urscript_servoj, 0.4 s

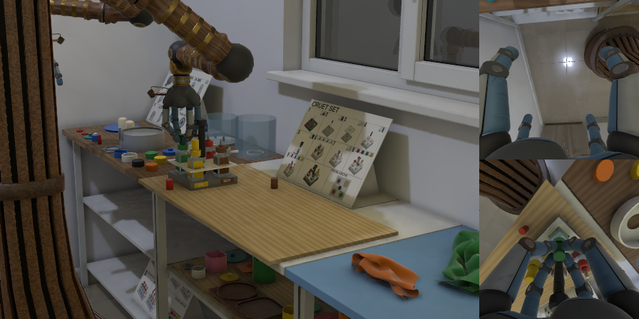R joints 21 52 -102 108 50 -92 90, 455 89 161, 0 0 -100, 100 0 0, 19, tips 0 -19 178, 20 -1 178, 1 19 178, -19 0 178. L joints 20 68 101 131 -66 -96 -20, 111 655 310, 0 0 -100, 66 -75 0, 195, tips 0 110 179, 110 0 179, 0 -110 179, -110 0 179. Torso joints 561. Base. Camera -548 -2062 698, 48 84 -25, 87 -49 0
servoj([0.3654, 0.9097, -1.7754, 1.8823, 0.8781, -1.6040, 1.5768]) # right
rq_move(230) # right
set_thumb([0.000, -0.019, 0.178]) # right
set_index([0.020, -0.001, 0.178]) # right
set_middle([0.001, 0.019, 0.178]) # right
set_ring([-0.019, 0.000, 0.178]) # right
servoj([0.3570, 1.1851, 1.7579, 2.2787, -1.1527, -1.6837, -0.3576]) # left
rq_move(0) # left
set_thumb([0.000, 0.110, 0.179]) # left
set_index([0.110, 0.000, 0.179]) # left
set_middle([0.000, -0.110, 0.179]) # left
set_ring([-0.110, 0.000, 0.179]) # left
set_torso([0.561])
set_base([0.000, 0.000, 0.0000])

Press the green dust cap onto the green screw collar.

servoj([0.3651, 0.9093, -1.7766, 1.8813, 0.8768, -1.6031, 1.5769]) # right
rq_move(214) # right
set_thumb([0.000, -0.028, 0.178]) # right
set_index([0.028, 0.000, 0.178]) # right
set_middle([0.001, 0.028, 0.178]) # right
set_ring([-0.027, 0.000, 0.178]) # right
